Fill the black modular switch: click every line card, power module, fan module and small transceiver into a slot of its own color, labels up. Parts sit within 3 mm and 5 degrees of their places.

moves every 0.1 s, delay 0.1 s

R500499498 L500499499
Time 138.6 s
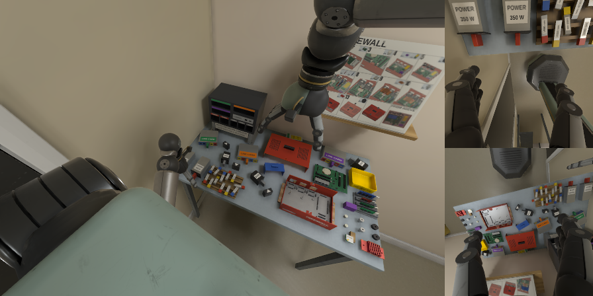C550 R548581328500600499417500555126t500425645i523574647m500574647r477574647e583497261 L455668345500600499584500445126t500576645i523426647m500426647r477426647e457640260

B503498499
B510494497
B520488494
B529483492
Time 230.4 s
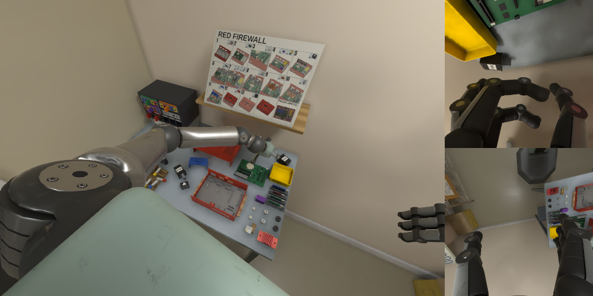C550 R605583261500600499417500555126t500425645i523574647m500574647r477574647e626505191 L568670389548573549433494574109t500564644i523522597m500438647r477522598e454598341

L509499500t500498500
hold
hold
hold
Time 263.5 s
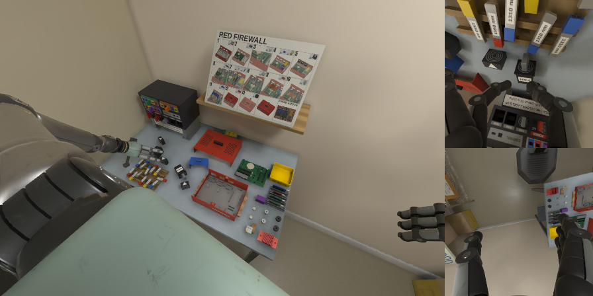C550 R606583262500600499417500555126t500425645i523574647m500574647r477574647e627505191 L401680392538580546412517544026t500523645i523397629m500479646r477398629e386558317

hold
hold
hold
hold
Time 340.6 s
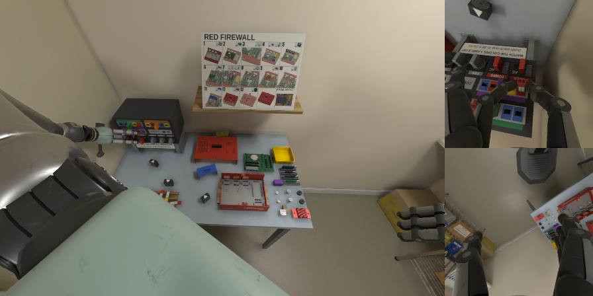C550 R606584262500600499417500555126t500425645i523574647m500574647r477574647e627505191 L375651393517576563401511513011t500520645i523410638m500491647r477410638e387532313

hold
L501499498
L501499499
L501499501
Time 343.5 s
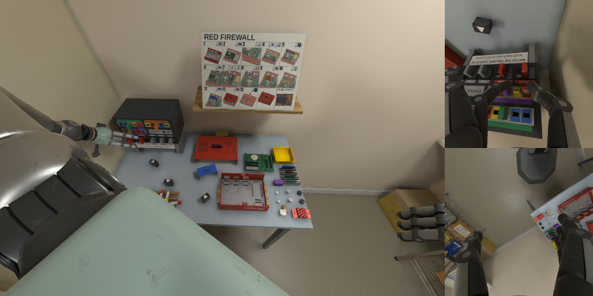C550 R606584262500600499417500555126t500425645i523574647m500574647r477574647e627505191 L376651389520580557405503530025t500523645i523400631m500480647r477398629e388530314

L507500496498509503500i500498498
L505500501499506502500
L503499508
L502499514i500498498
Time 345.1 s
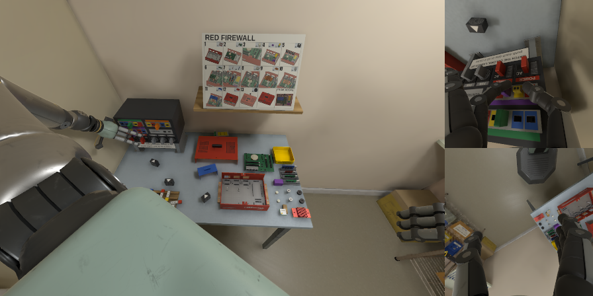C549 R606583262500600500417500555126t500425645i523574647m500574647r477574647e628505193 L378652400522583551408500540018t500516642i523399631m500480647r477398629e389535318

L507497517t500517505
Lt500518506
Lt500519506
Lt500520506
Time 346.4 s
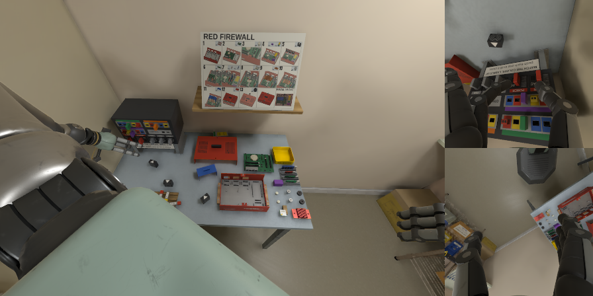C550 R606583262500600499417501555126t500425645i523574647m500574647r477574647e627505191 L384654380523582552408501539039t500536648i523399631m500480647r477398629e390527314

L531511455498496500500
L529513458499496499500
L530514457499496499500
L530513457498496500500
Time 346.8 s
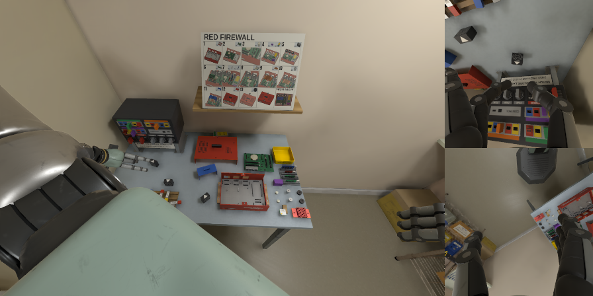C550 R606583262500600499417500555126t500425645i523574647m500574647r477574647e627505192 L397659362520583552406502534026t500523645i523399631m500480647r477398629e390524314

L529512456498496500500
L530513455499496499500
L530513456499496499500
L530513455498496500500
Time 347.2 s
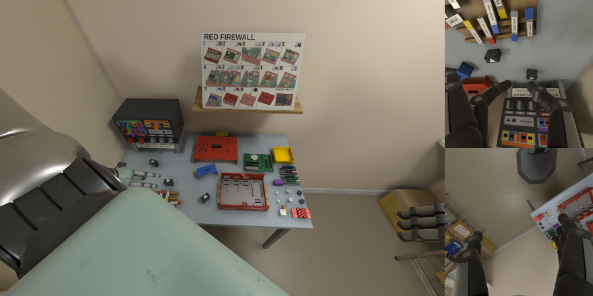C550 R605583262500600499417500555126t500425645i523574647m500574647r477574647e627505191 L410665343517584551404503527026t500523645i523399631m500480647r477398629e389528314

L530512456498496500500
L530512457499497499500
L530513456499496499500
L528513457499496500500
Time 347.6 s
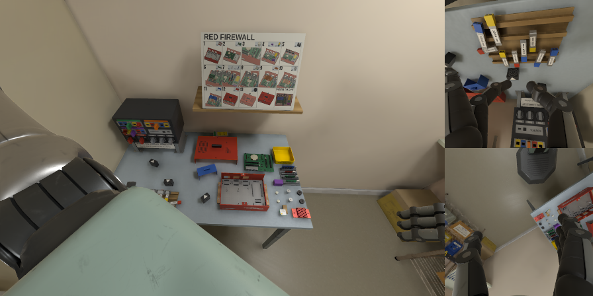C550 R606583262500600499417500555126t500425645i523574647m500574647r477574647e627505191 L423671324515585550403504522026t500523645i523399631m500480647r477398629e385541315

L527514460499497500500
L521520469499498500500
L514526479499498500500
L506527490
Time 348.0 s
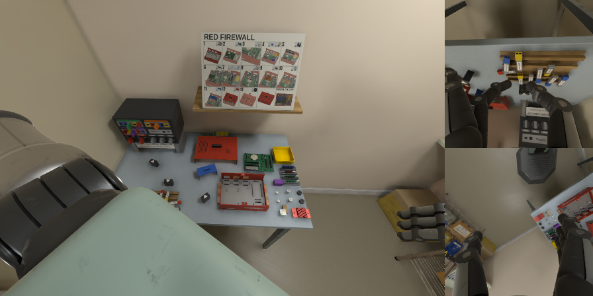C550 R606583262500600499417500555126t500425645i523574647m500574647r477574647e627505192 L433679310512586549402504517026t500523645i523399630m500480647r477398629e383564312

L502523497
L500513500
L500505500
hold
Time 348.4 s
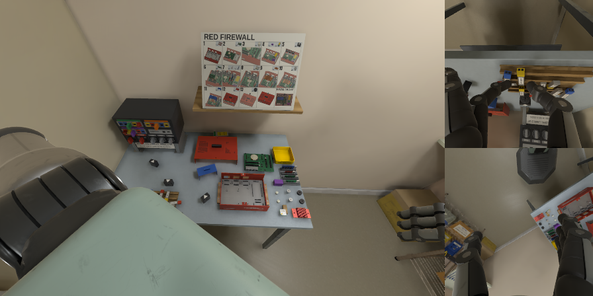C550 R606583262500600499417500555126t500425645i523574647m500574647r477574647e627505192 L434687308512587549401504516026t500523645i523399630m500480647r477398629e384574310

hold
hold
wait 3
L499499499
hold
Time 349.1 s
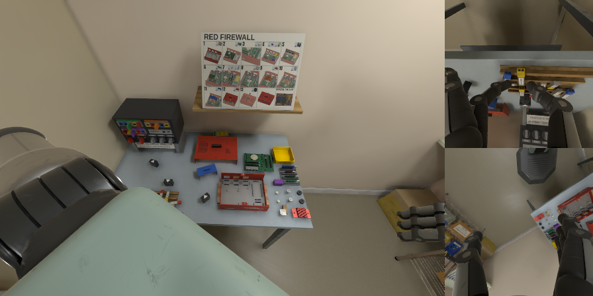C550 R606583262500600499417500555126t500425645i523574647m500574647r477574647e627505192 L434687308512587549401504516026t500523645i523399630m500480647r477398629e384574310

hold
L500500499
L500501499
L498505499501501502500
L496510498501503504500
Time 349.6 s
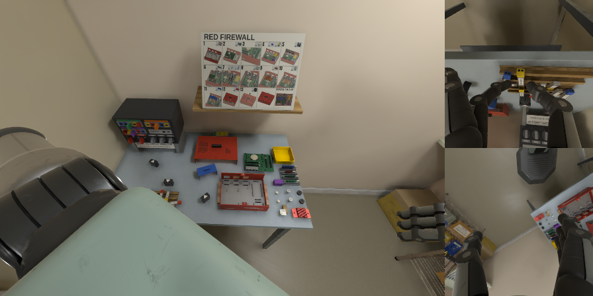C550 R606583262500600499417500555126t500425645i523574647m500574647r477574647e627505192 L434687309512587549401504517026t500523645i523399630m500480647r477398629e384574310

L497512498501502504500
L499510499
L500505499
hold
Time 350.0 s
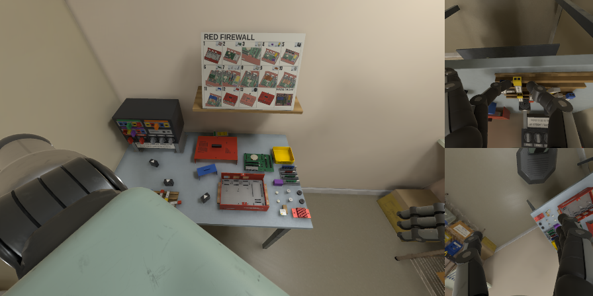C550 R606583262500600499417500555126t500425645i523574647m500574647r477574647e627505192 L433692308509586549402500519026t500523645i523399630m500480647r477398629e385579309

L498500499
L497500499
hold
hold
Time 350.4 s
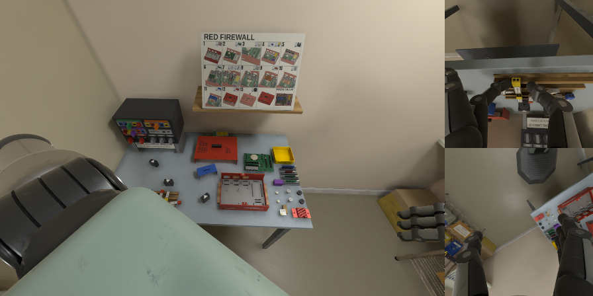C550 R606583262500600499417500555126t500425645i523574647m500574647r477574647e627505192 L432692308509586549402500519026t500523645i523399630m500480647r477398629e385579309

L500501499
L500502498
L500502498
hold
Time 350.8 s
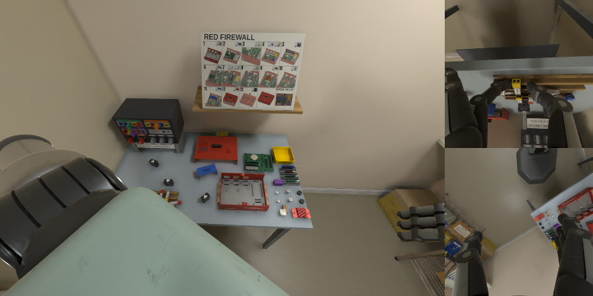C550 R606583262500600499417500555126t500425645i523574647m500574647r477574647e627505192 L432693308509586549402500519026t500523645i523399630m500480647r477398629e385579309

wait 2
Lt500496500i500499499m500505500
Lt500494500m500506500
Lm500506500
Lt500494500i500498498m500507500
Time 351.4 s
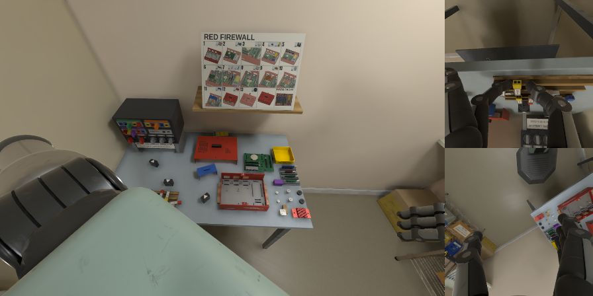C550 R606583262500600499417500555126t500425645i523574647m500574647r477574647e627505192 L432693308509586549402500519020t500520645i523399631m500483647r477398629e385580309

Lt500494500m500507500
Lt500497499m500504499
Lt500496498i500498498m500506497r500501501
Lt500494497i500501501m500511494r500505505
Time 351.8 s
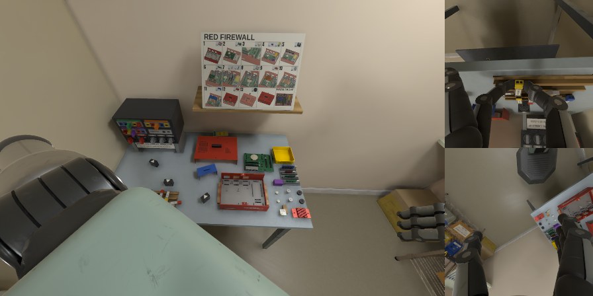C550 R606583262500600499417500555126t500425645i523574647m500574647r477574647e627505192 L432693308509586549402500519012t500516646i523400631m500486648r477398629e385580309

Lt500493497i500505504m500512494r500506505
Lt500492497i500507505m500512495r500506505
L500493499i500507505r500506505
L500482500i500507505r500506505
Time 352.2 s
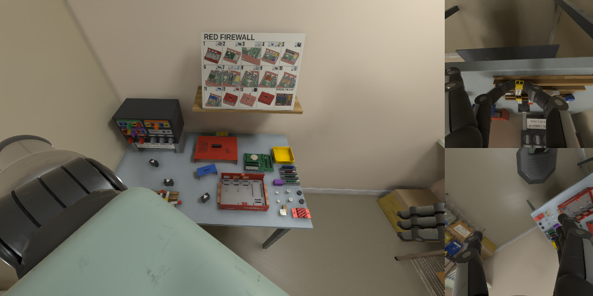C550 R606583262500600499417500555126t500425645i523574647m500574647r477574647e627505192 L432693308509586549402500519011t500516645i523405635m500488647r477403634e385579309

L496472506i500507504r500507505
L491467516500499500500i500507504
L485467526500498500500
L481471534500498500500i500506503r500503502
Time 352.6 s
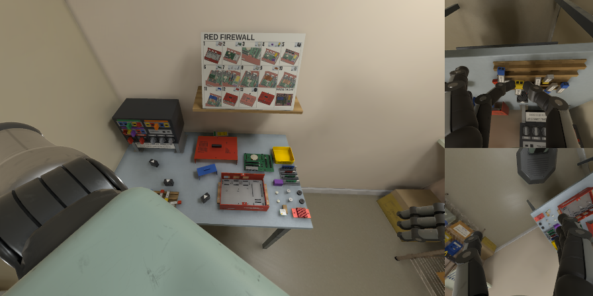C550 R606583262500600499417500555126t500425645i523574647m500574647r477574647e627505192 L431683311509587549402500518011t500516645i523413641m500488647r477410639e384569312

L479474538500498499500i500506503r500504502
L477474540500497500500
L477475539500497500500i500505502
L478474539500497500500r500504502
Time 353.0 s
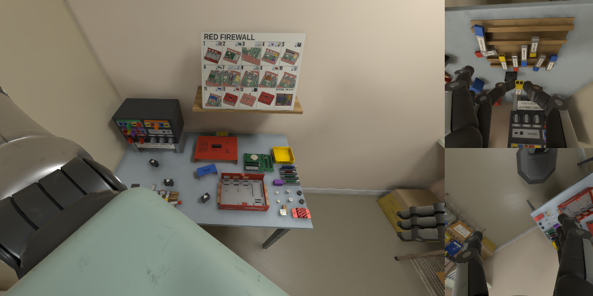C550 R606583262500600499417500555126t500425645i523574647m500574647r477574647e627505192 L422671328507587550401500515011t500516645i523419644m500488647r477415642e385543315

L478474539
L477473539500498500500
L477474539500497500500r500503501
L478475539500497500500
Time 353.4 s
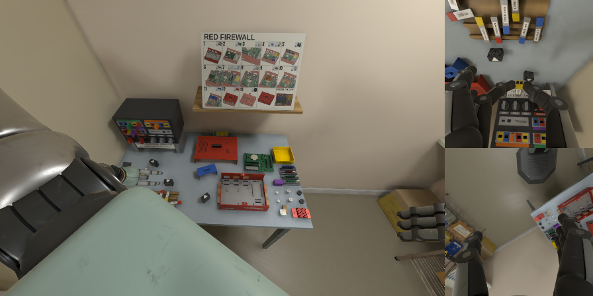C550 R605583262500600499417500555126t500425645i523574647m500574647r477574647e627505192 L412660345505587550401500511011t500516645i523422645m500488647r477418643e390523313

L478474539501497500500r500503501
L477473540501497500500
L478474540500498500500
L478474539500498500500
